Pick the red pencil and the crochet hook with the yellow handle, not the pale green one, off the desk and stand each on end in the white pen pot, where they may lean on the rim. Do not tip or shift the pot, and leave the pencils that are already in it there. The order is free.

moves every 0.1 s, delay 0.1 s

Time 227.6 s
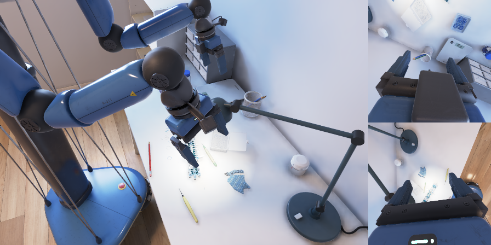C546 R514619344540592497432528433094e419600355 L528640457529596494449521584094e436610461

hold
R500502500 L500502500
R500509500e500509500 L500509500e500509500
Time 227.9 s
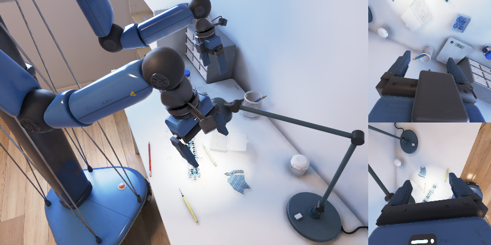C546 R514619344540592497432528433094e419600355 L528640457529596494449521584094e436610461

R499518500e500518500 L500518500e500518500
R499524500e499522500 L500523500e499522500
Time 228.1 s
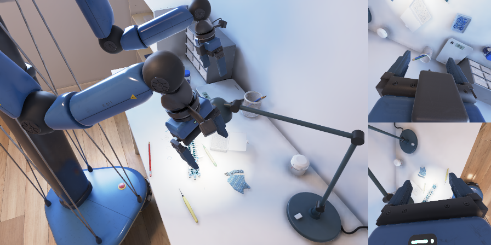C546 R514622344540592497432528433094e418601355 L528643457529596494449521584094e436612461

R500524500e498521500 L500524500e498521500
R500522500e499520500 L499522500e499520500
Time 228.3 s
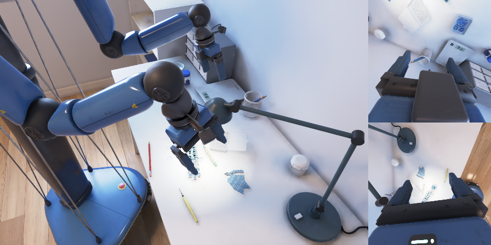C546 R514628344540592498431528433094e418606355 L528649457529596494449521584094e436617461

R500517500e501519500 L499517500e500520500
R500509500e503516500 L500510500e502517500
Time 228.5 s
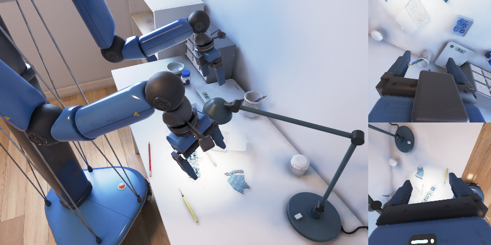C546 R514633344540592498431528433094e418611355 L528653457529596494449521584094e435621461

L500503500
hold
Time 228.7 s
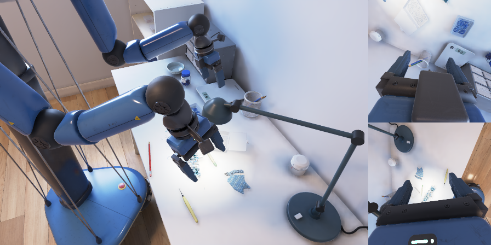C546 R514634344540592498432528433094e418614355 L528655457529596494449521584094e436625461

hold
hold
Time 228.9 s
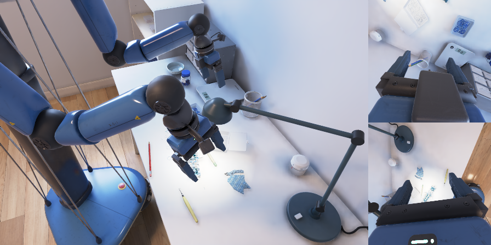C546 R514634344540592498432528433094e419615355 L528655457529596494449521584094e436625461

hold
L498502494495494502460
L496505487490488503460
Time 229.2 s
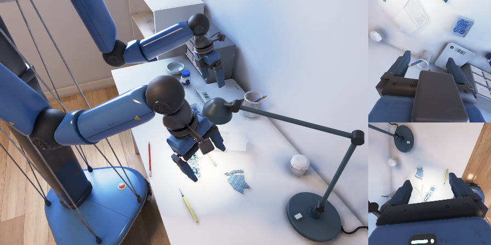C546 R514634344540592498432528433094e419615355 L528655457529596494449521584094e436625461

L494508481486481506460
L492511475483476508460
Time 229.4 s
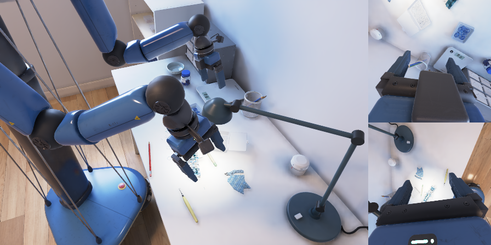C546 R514634344540592498432528433094e419615355 L528656455528596491444524579094e436625461

L491512472481473510460
L490512470480471513470
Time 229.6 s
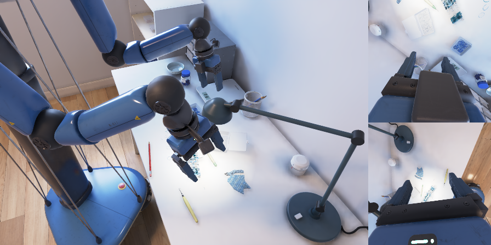C546 R514634344540592498432528433094e419615355 L526658449524595482427530561060e435625461

L490512469481469515500
L490512469482469516500
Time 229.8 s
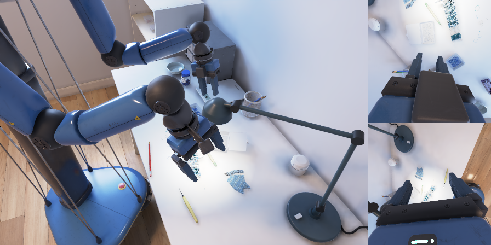C546 R514634344540592498432528433094e419615355 L524661442520594472413530539031e435626460

L491512469483469516500
L491512470484468518500
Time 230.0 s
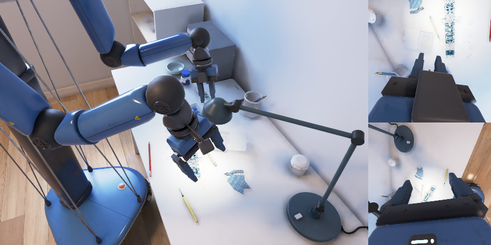C546 R514634344540592498432528433094e419615355 L521664435516592464403522513030e434626460

L490512470485468519500
L490512470486468520500
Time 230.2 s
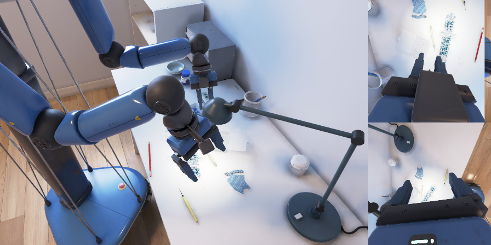C546 R514634344540592498432528433094e419615355 L519667429513589456401509487030e433626460

L490512469486468520500
L491511469487468521500
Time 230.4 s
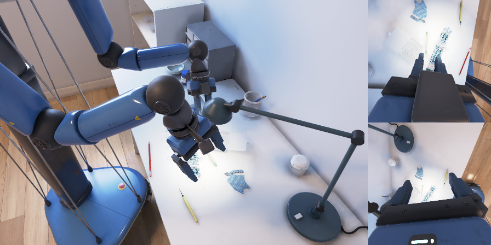C546 R514634344540592498432528433094e419615355 L518669423512587452405496469030e431626459

L491511470488468522500
L492512471489468522500
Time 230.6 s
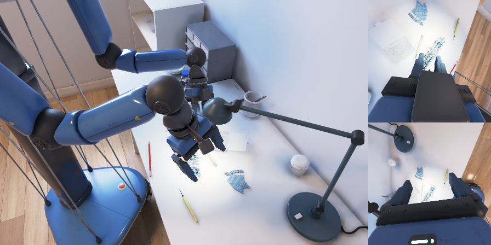C546 R514634344540592497432528433094e419615355 L515672415511582444422472444030e430627459

L491512471490468522500
L491512470490468523500
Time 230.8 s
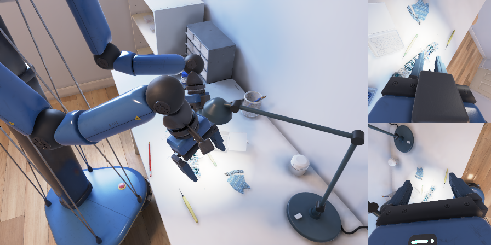C546 R514634344540592497432528433094e419615355 L513675408511580441444456430030e428627458

L492512471490468523500
L491513472491468523500
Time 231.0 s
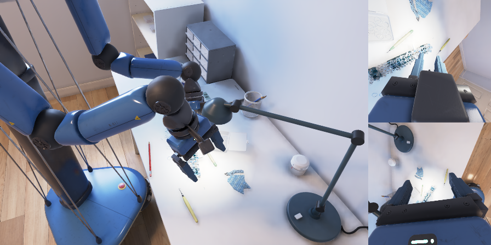C546 R514634344540592497432528433094e419615355 L511678401513577438471443423030e427627458

L491513472491468524500
L492513472490468524500
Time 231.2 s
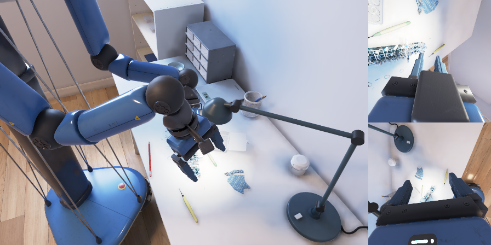C546 R514634344540592497432528433094e419615355 L510680397514576436494436423030e425627457

L492513472490468524500
L492513473490469523500
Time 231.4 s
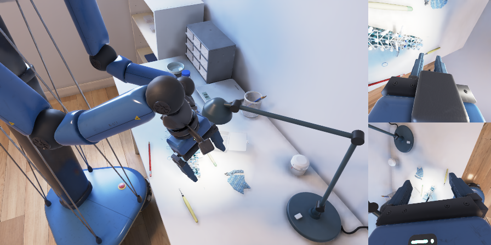C546 R514634344540592497432528433094e419615355 L508683390516574435524433430030e425627457

L492514474490469523500
L492515475490468524500
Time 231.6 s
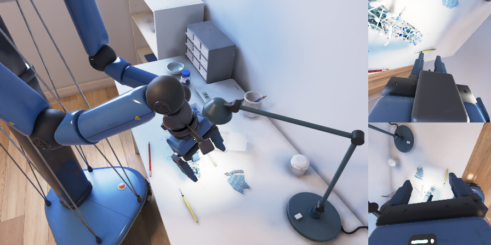C546 R514634344540592497432528433094e419615355 L506686384519572434552435444030e424627456

L492515475490469524500
L492516476490470523500
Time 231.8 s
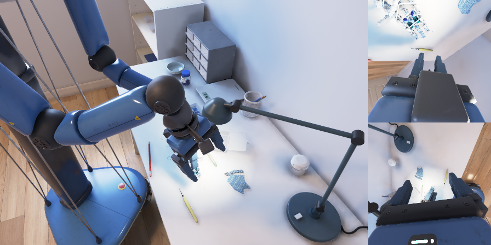C546 R514634344540592497432528433094e419615355 L504691377522571433579447470030e424627455

L492517478490470523500
L493518479490471522500
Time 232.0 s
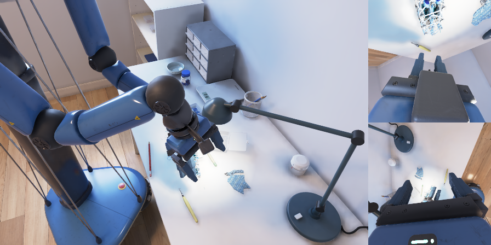C546 R514634344540592497432528433094e419615355 L502694371525570434592460493030e425627453

L494516481491474520500
L494515485493477517500
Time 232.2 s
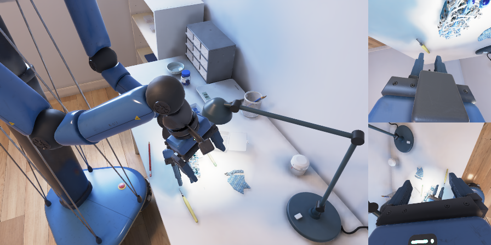C546 R514634344540592497432528433094e419615355 L501697368527570434596473511030e427627451

L496512489495483513500
L497508493496488509500
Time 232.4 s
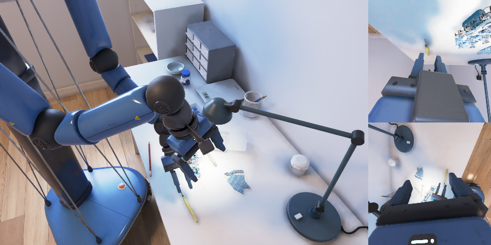C546 R514634344540592497432528433094e419615355 L500701364530570435595488530030e428626449

hold
L500500499
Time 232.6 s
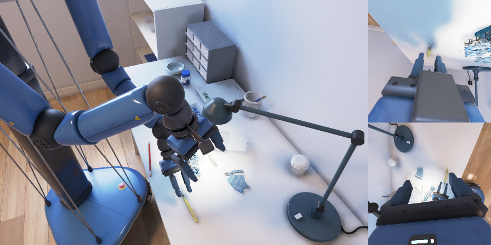C546 R514634344540592498432528433094e419615355 L499704361531571436591498542030e429626447

L500500500500500500500
hold
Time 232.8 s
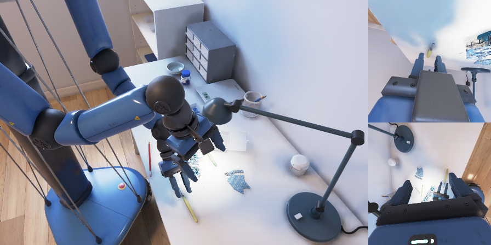C546 R514634344540592498432528433094e419615355 L499704361531571437590500544030e429626447

hold
L500502501
L500504501
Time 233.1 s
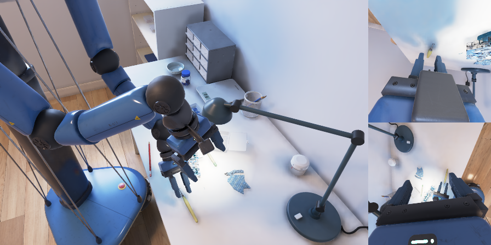C546 R514634344540592498432528433094e419615355 L499704361531571437590500545030e429626447

L500504501
L500504501
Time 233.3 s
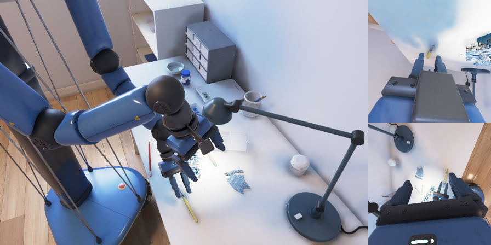C546 R514634344540592498432528433094e419615355 L498705361531571437590500544030e429626447

L500505501
L500506500
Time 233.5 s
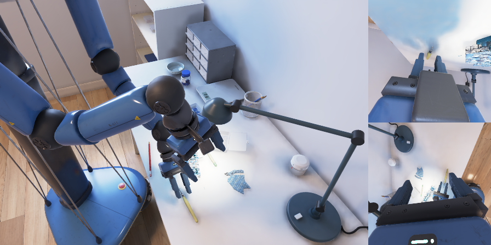C546 R514634344540592498432528433094e419615355 L499706361531571437590500544030e430626447

L500505500
L500505500
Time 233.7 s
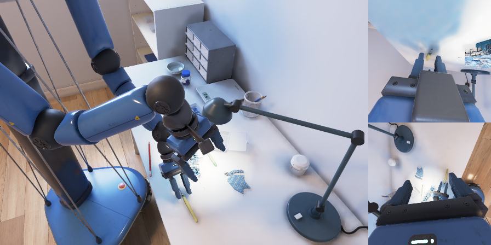C546 R514634344540592498432528433094e419615355 L499707361531571437590500544030e430625446

L500505500
L500505500
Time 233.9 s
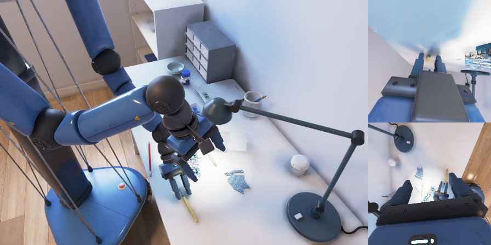C546 R514634344540592498432528433094e419615355 L499708361531571437590500544030e431625445

L500506500
L500500500
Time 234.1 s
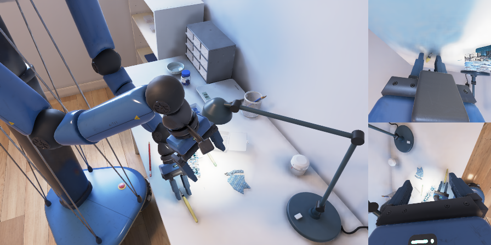C546 R514634344540592497432528433094e419615355 L499709361532570436590500544030e431625445

hold
hold
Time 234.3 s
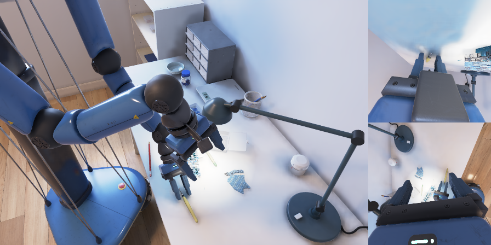C546 R513634344540591497432528433094e418615355 L499709362532570436590500544030e431625445

hold
hold
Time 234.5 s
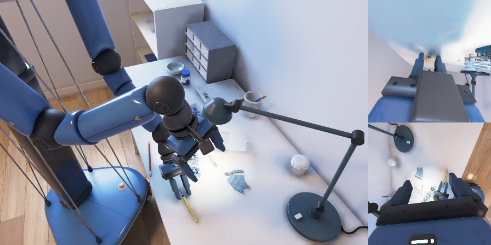C546 R514634344540592498431528433094e419615355 L499709362531571437590500544030e431625445

hold
L500500499500500500470
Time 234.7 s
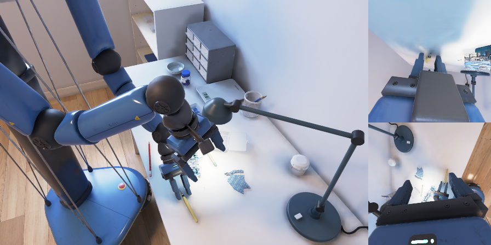C546 R514634344540592497432528433094e419615355 L499709362531571437590500544030e431625445

hold
hold
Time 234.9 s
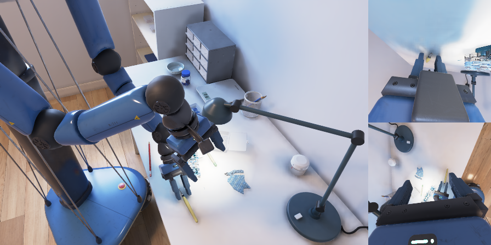C546 R514634344540592497432528433094e419615355 L499709362531571437590500544030e431625445

L500500500
hold
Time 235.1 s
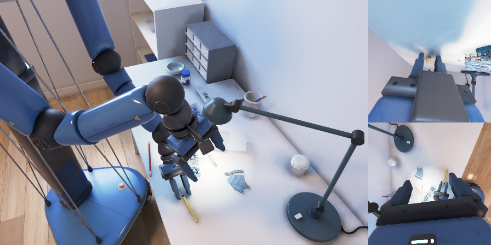C546 R514634344540592498432528433094e419615355 L499709361531571437590500544030e431625445

hold
hold
